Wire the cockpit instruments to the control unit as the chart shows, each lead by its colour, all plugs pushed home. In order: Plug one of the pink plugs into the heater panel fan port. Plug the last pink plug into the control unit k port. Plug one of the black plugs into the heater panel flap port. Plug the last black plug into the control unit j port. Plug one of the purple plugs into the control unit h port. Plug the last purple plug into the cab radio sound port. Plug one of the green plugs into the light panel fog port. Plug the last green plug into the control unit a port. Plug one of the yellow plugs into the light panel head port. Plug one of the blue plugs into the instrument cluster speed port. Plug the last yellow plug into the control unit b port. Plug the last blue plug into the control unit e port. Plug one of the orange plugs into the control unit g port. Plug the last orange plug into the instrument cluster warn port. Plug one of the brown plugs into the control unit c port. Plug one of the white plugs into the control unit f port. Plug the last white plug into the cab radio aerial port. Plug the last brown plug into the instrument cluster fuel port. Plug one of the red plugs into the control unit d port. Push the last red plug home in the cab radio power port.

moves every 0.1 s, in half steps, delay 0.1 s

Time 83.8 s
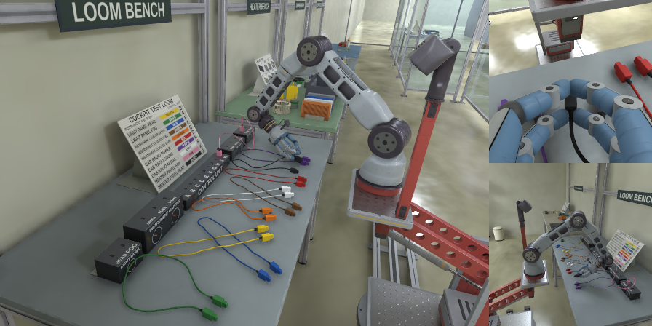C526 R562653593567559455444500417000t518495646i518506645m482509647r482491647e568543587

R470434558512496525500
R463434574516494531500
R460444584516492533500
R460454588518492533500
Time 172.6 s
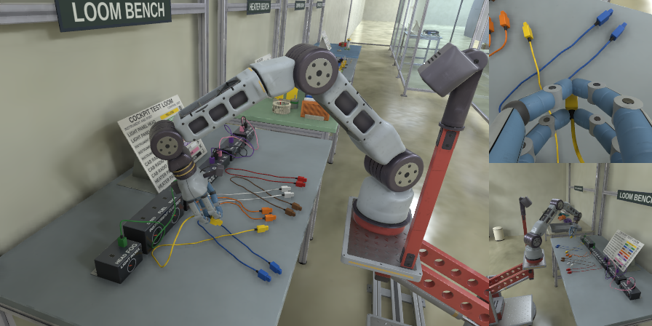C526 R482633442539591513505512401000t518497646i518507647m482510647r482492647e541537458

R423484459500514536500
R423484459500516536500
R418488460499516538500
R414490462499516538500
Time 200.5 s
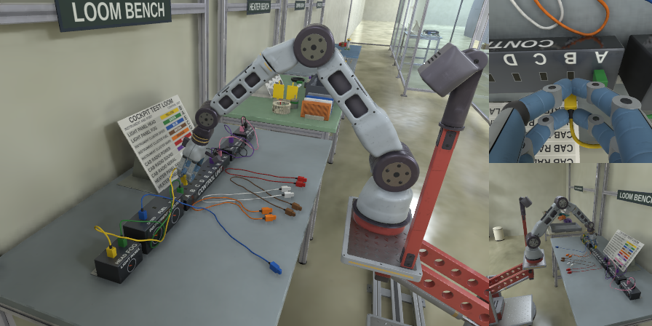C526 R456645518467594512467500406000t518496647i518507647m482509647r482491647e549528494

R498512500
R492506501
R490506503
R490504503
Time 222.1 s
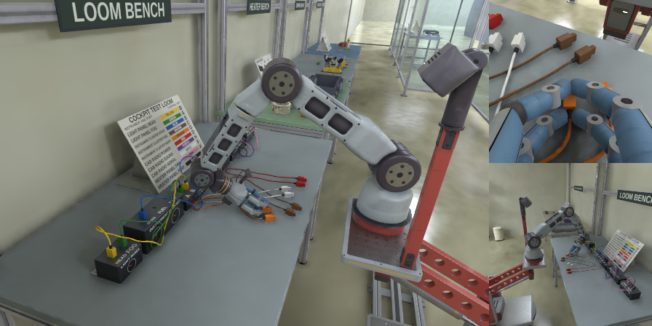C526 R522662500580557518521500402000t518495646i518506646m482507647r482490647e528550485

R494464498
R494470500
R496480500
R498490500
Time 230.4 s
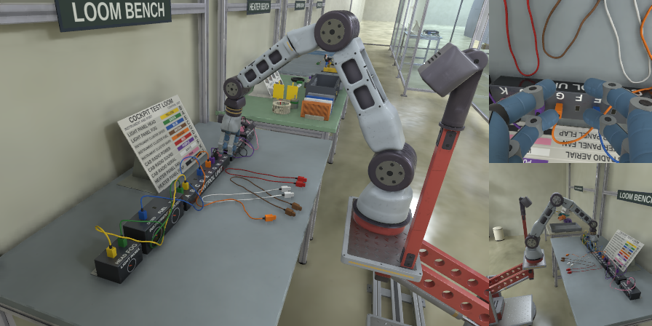C526 R492632550492599509478507403031t518476647i518523647m482523647r482477647e567519507

R546494437497486462500i500504500
R542502435497488462500
R538508434497488460500
R534512434499488460500
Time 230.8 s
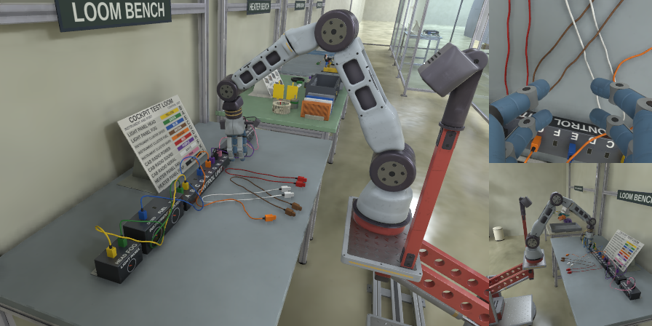C526 R502631537517598508489510401041t518471647i518529647m482529647r482471647e565518502

R532514434499488462500
R533518432497488462500
R531522432497486462500
R531524430497486462500
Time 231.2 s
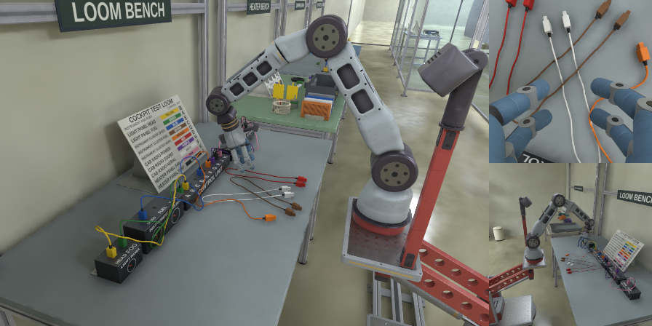C526 R509634523542590509501509400042t518471647i518529647m482529647r482471647e558522497

R531524428499488462500
R531528428499488462500
R531532426496488464500
R533538422496488464500
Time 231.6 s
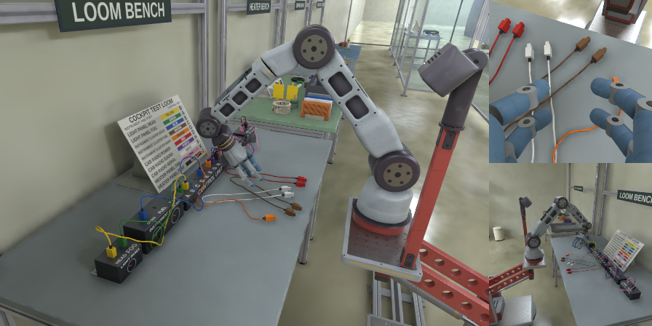C526 R516639508564576513512507401042t518471647i518529647m482529647r482471647e548528491

R531540422498490466500
R527542432498492470500
R522538445497494478500
R513530461499496488500
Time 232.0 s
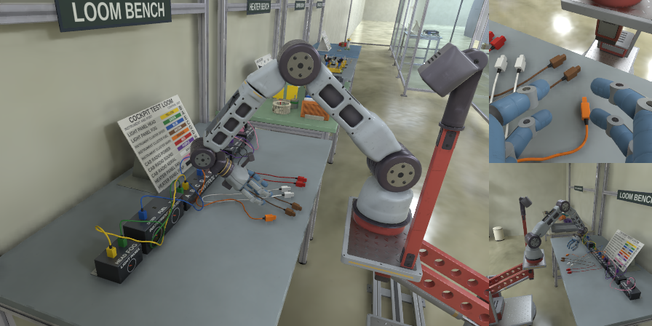C526 R523647494578560517520501402042t518471647i518529647m482529647r482471647e538537482

R508520476
R503512490
hold
hold
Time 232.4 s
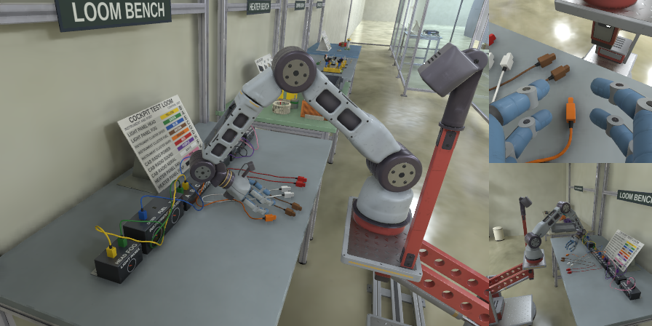C526 R524651489580557518522501402042t518471647i518529647m482529647r482471647e534541478

hold
R498514502t500504500i500496500m500496500r500504500
R498532502t500507500i500493500m500493500r500507500
R498550502t500510500i500490500m500490500r500510500
R500558500t500505500i500493500m500495500r500507500
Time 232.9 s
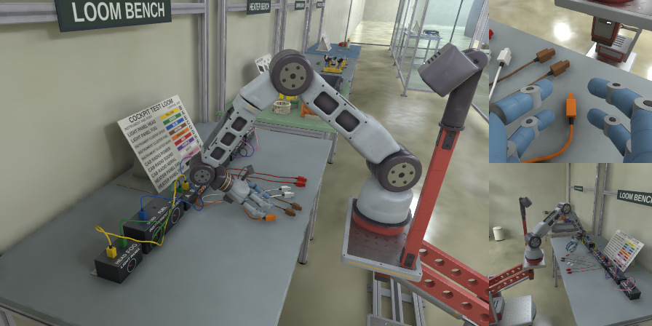C526 R524655489580557518522500402032t518476647i518524647m482525647r482475647e533543478

R502548500t500505500i500495500m500494500r500505500
R504530500t500505500i500495500m500495500r500505500
R506514502t500505500i500495500m500495500r500505500
R506506502t500505500i500495500m500494500r500505500
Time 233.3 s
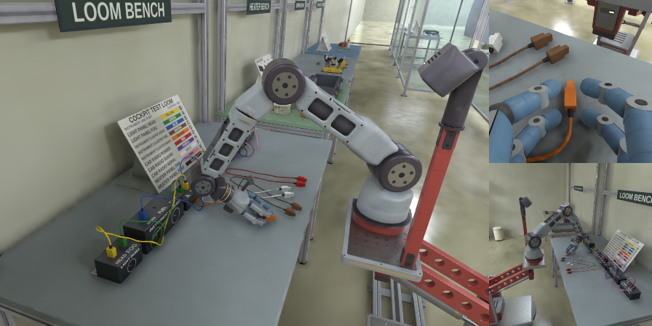C526 R525663490580557518522500402017t518484647i518517647m482517647r482483647e528549478

Rt500505500i500495500m500495500r500505500
Rt500505500i500495500m500495500r500505500
Rt500505500i500495500m500494500r500505500
Rt500505500i500495500m500494500r500506500
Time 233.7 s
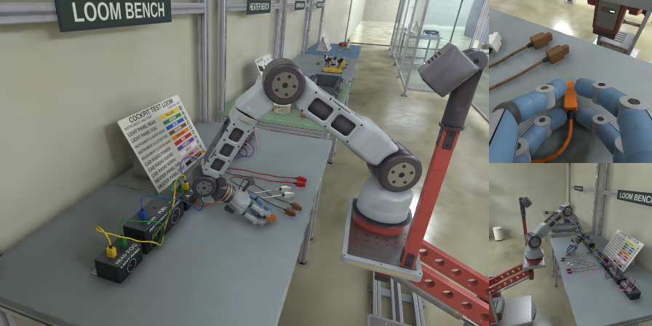C526 R525664490580557518522500402005t518490647i518511647m482513647r482488647e528549479

Rt500505500i500495500m500494500r500506500
Ri500495500m500496500r500501500
Rt500503498i500495498m500493497r500506497
Rt500509496i500487494m500485494r500514494
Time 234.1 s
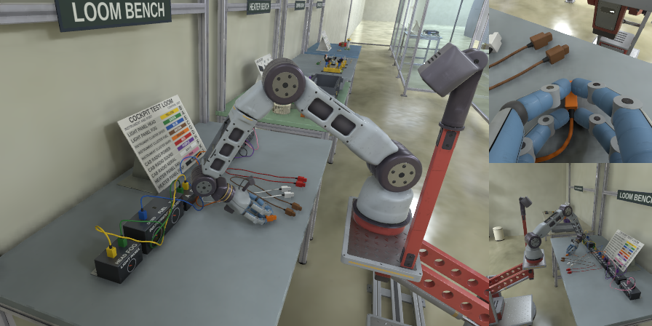C526 R525663490580557518522500402000t518494647i518508648m482511648r482491648e528549479

Rt500513494i500482491m500479490r500520491
R500500500
R500492500
R498480500
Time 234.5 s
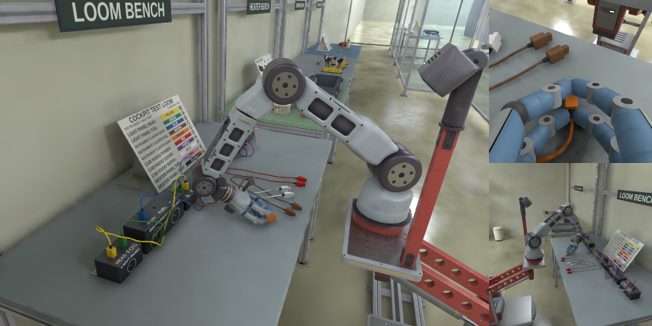C526 R525663490580557518522500402000t518496646i518506647m482509647r482492647e528549479

R496468500
R494464498
R494470498
R496480500
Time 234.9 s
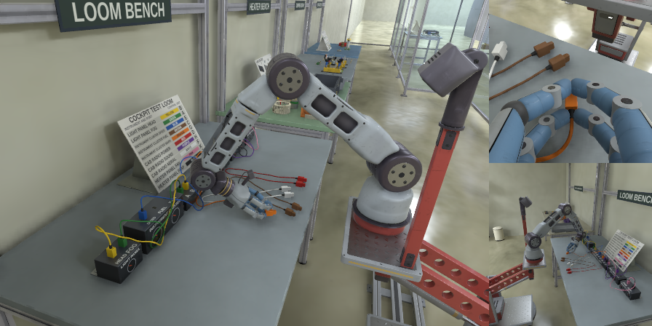C526 R524657489580558518522500402000t518496646i518507647m482509647r482492647e531546479

R498490500
hold
hold
hold
R494484500500502504500
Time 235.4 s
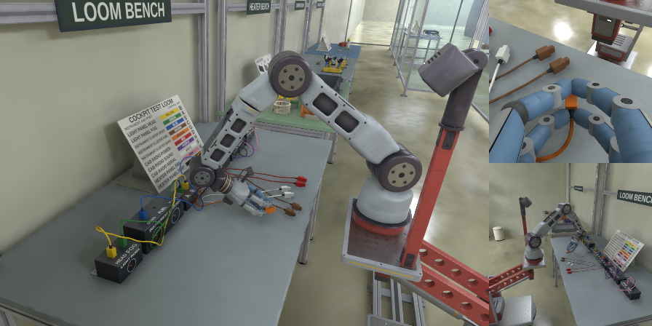C526 R524655489580557518522500402000t518496646i518507647m482509647r482492647e532544478

R484464499499506512500
R466440498501508522500
R450428495502512530500
R438426492502514536500
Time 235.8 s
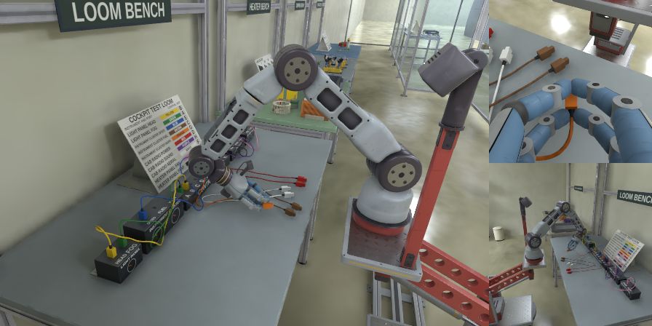C526 R520649489576564515518502402000t518496646i518506647m482509647r482492647e537539479

R432436491501514538500
R431448489501514538500
R431454489503514538500
R429458489503514538500
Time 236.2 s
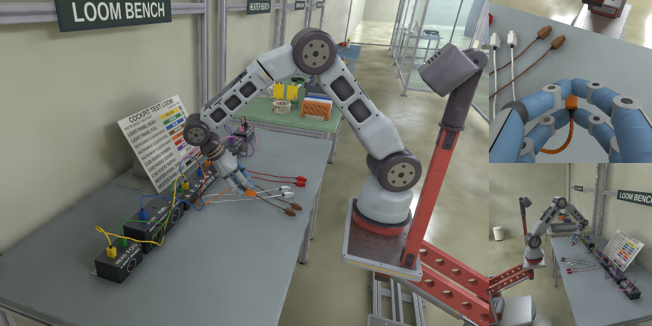C526 R506636487557581510507507401000t518496646i518507647m482509647r482492647e546529480

R431462487501514538500
R431468487501514538500
R431470489501512538500
R426472491501512538500
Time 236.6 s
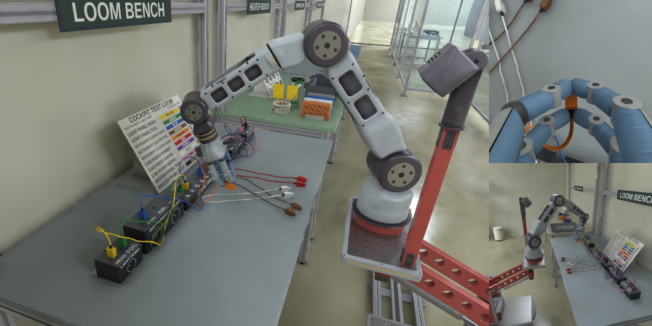C526 R491628485534594507495509401000t518496646i518507647m482509647r482492647e552524480

R426474491501514538500
R424478493501514538500
R422482495503514538500
R416492498503514538500
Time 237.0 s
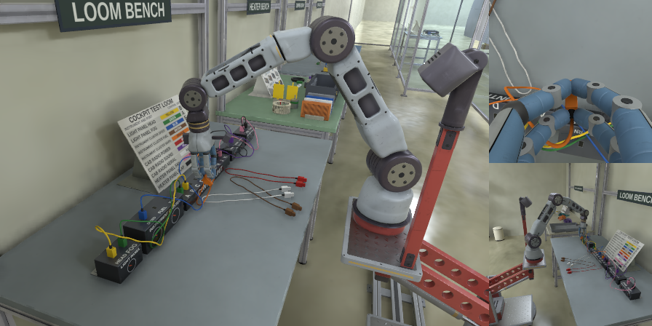C526 R475623483509599506483508402000t518496646i518507647m482509647r482492647e555522479

R414502502501514538500
R411514508501512538500
R415524510502512534500
R427532513502508526500
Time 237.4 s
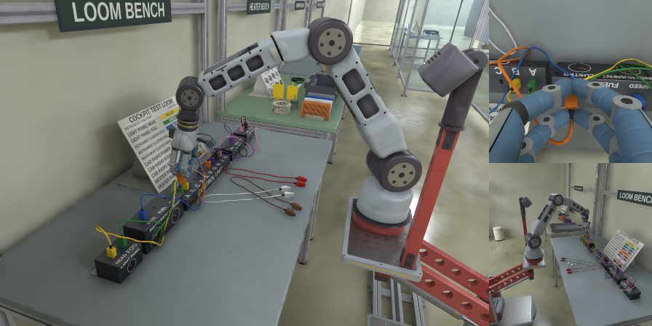C526 R456623484483598508472503404000t518496646i518507647m482509647r482492647e553523479

R443534512501506516500
R463528510501502510500
R480520507
R492510503
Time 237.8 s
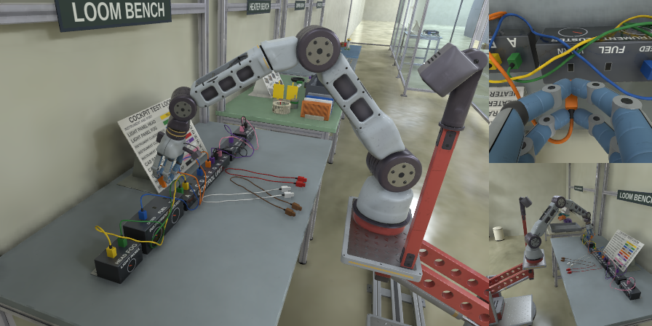C526 R443629486471595510467500406000t518496646i518507647m482509647r482492647e547528479

R498504502500500500500
hold
hold
hold
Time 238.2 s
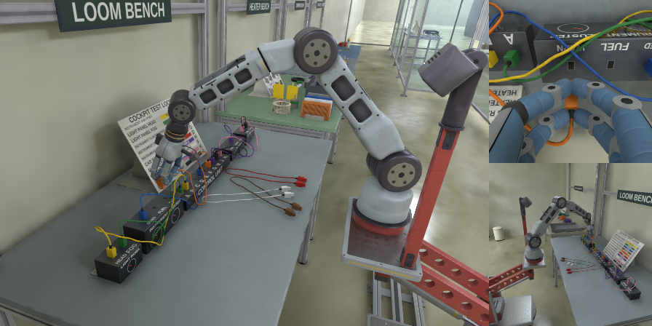C526 R442630486470595510467500405000t518496646i518507647m482509647r482492647e546529480

hold
R506520498503500508500
R514538495505500516500
R517540493505500514500
R510530495
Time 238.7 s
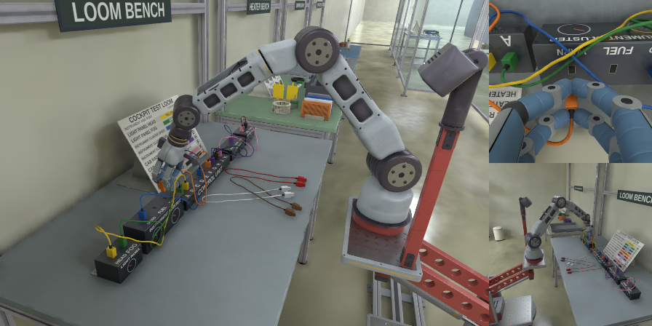C526 R443634486465593512467500406000t518496646i518507647m482509647r482492647e547528479

R504520498
R500512502
R494508504
R490506503
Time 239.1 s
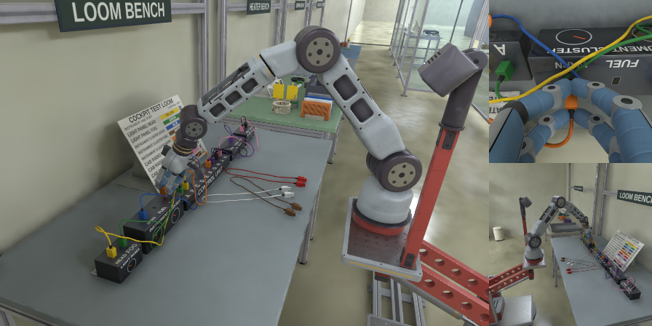C526 R445638485463592513467500406000t518496646i518507647m482509647r482492647e547528478

R490504503
R490504503
R494508502
R500510500
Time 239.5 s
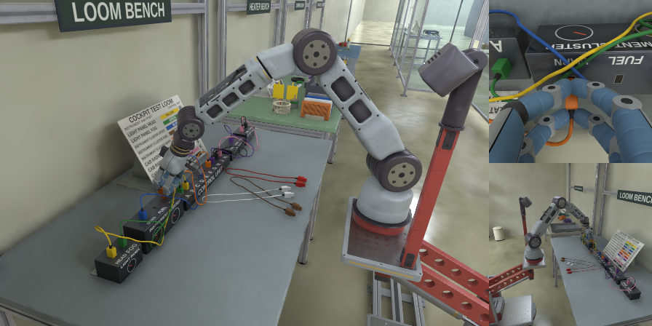C526 R443639486463592513467500406000t518496646i518507647m482509647r482492647e545530479

R510506497
R518502493
R523500491
R520502493
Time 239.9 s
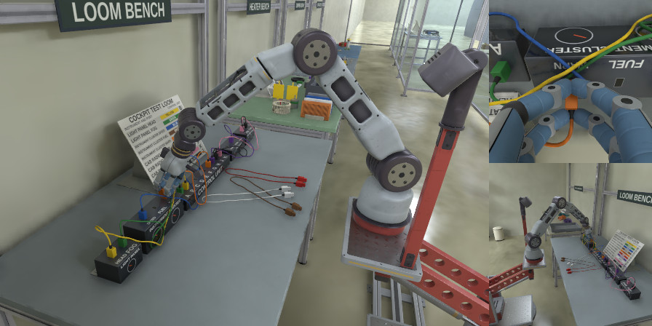C526 R444640486462592513467500406000t518496646i518507647m482509647r482492647e546529478

R514502497
hold
hold
hold
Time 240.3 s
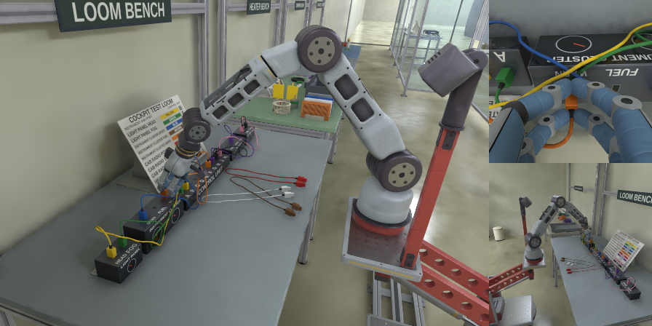C526 R447640485462592513467500406000t518496646i518507647m482509647r482492647e548528478

R502510500
R502516500
R502522500
R502526500r500519491
R502526502
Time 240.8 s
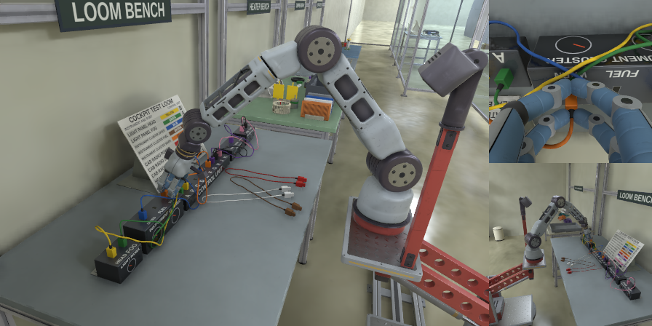C526 R447641485462591513467500405000t518496646i518507647m482509647r482492647e547528478

R502524502
hold
hold
R502510502
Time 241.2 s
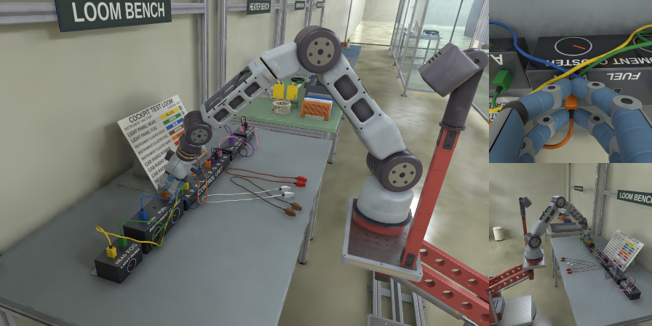C526 R447642485461591513467500405000t518496646i518507647m482509647r482492647e547528478

R500498502
R500494502t500506496i500488494m500486494r500513494
R500494500t500497499i500499498m500496498r500502498
R500494500t500491500i500507500m500504499r500495499
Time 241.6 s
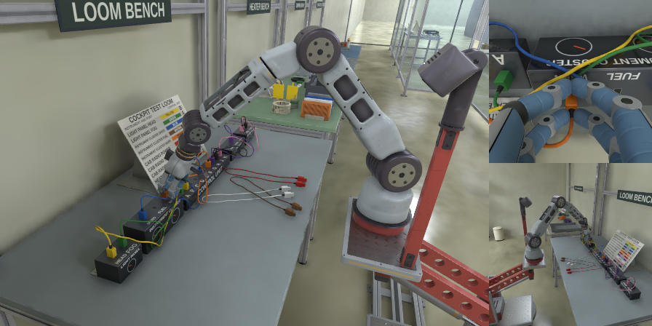C526 R447641485462592513467500405000t518496646i518507647m482510647r482492647e547528478

Rt500492500i500508500m500505499r500494499
Rr500494500
Rr500497500
R500500500m500501500
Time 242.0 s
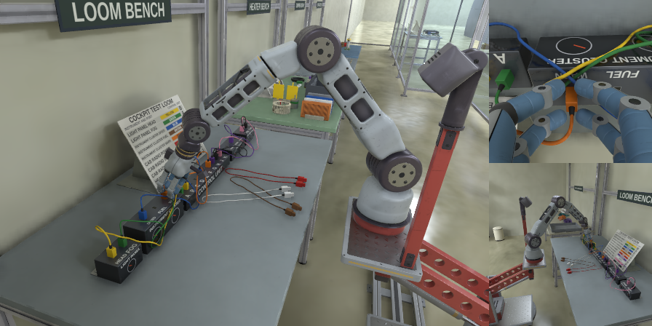C526 R447640485463592513467500406010t518487646i518513646m482514646r482487646e547528478

hold
R500498500
R508486499
R518470495498500498500
R539448491495502492500
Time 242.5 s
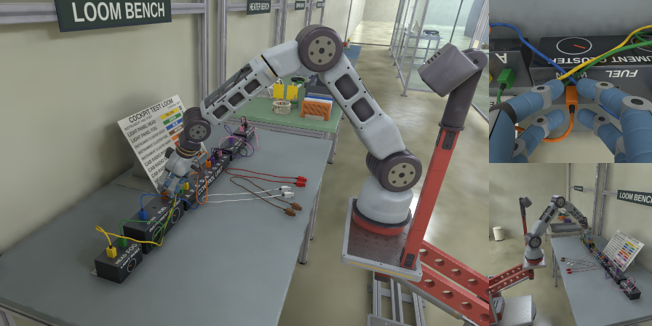C526 R448639484463592513467500406012t518486646i518514646m482515646r482486646e548527478

R555432490491504481500t500497500i500502500m500502500r500497500
R573430495488504473500t500494500i500506500m500506500r500494500
R582442502484504467500t500491500i500509500m500509500r500491500
R590460508482504465500t500490500i500511500m500511500r500489500
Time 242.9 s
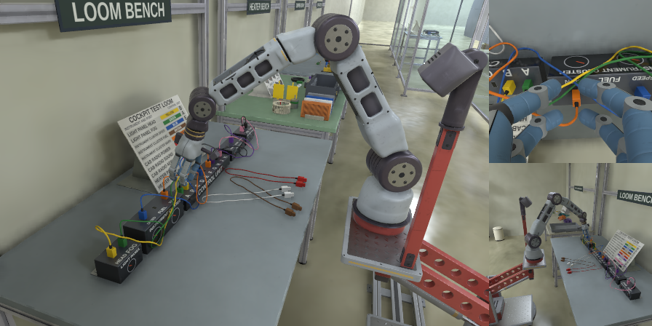C526 R460626483476597507465498406019t518482646i518517646m482518646r482482646e557520479

R591476512482504463500t500491500i500510500m500510500r500490500
R591494518484504463500
R587506518484506463500m500503500
R585516520482506463500
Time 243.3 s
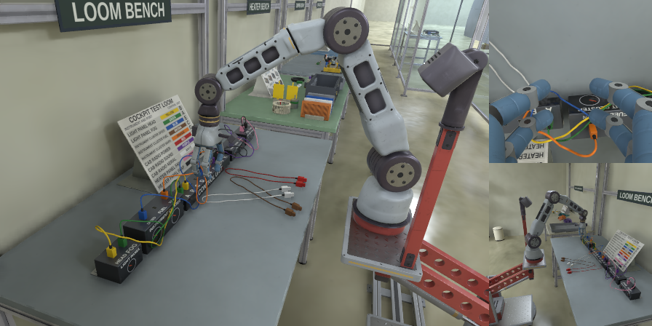C526 R480622485500600496461497408040t518472646i518528646m482528647r482472646e564517482

R583520520482504463500
R581526521482504463500
R579530521484506463500
R577532523484506465500
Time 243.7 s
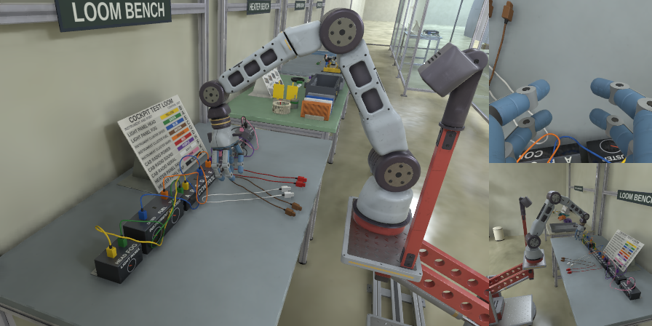C526 R497626489525595484457496410041t518472646i518529646m482529647r482471646e563517487

R579534521484504465500
R579538523484504463500
R581540523484504463500
R580542525484506465500
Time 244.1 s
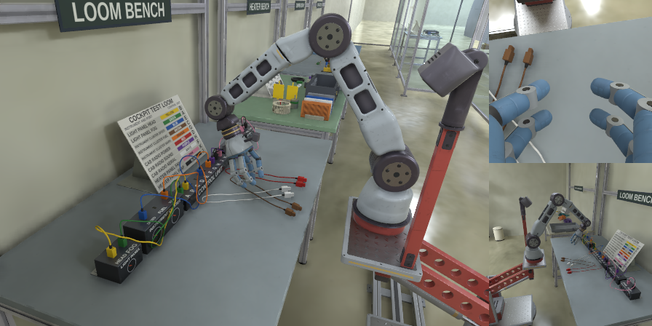C526 R517634494549582471452497412041t518472646i518529646m482529647r482471646e557522494

R584544526484506465500
R584550528484504467500
R582552528484504469500
R568548527488502475500
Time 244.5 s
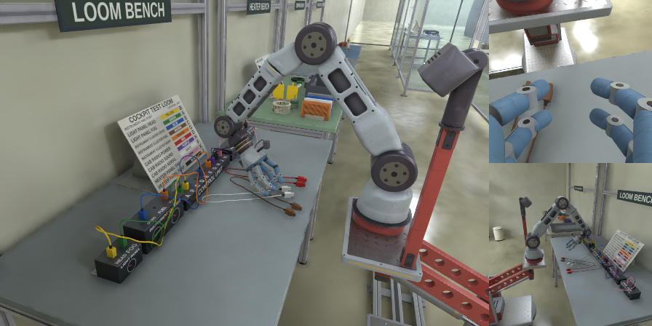C526 R532642498564567461449498414041t518472646i518529646m482529647r482471646e552527501

R553542524493502482500
R533532516
R519522511
R510510505500498500500
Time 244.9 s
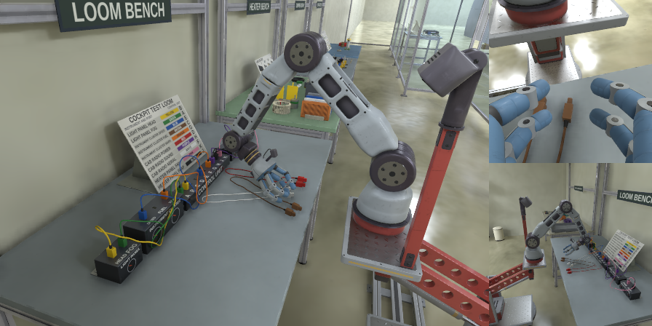C526 R543650502570557457447500415041t518472646i518529646m482529647r482471646e546534509

R502504502
R500500500500500500500
hold
R500502500500502500500t500501500i500499500m500498500r500501500
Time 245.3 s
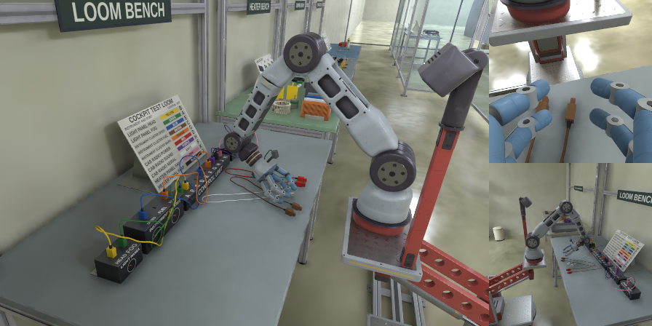C526 R543650503570557457448500415041t518472646i518529646m482529647r482471646e546535509

R500516502500508500500t500504500i500495500m500495500r500504500
R500532506500516500500t500508500i500492500m500492500r500508500
R502548506500524500500t500510500i500489500m500490500r500510500
R504556504500526500500t500501500i500498500m500497500r500502500
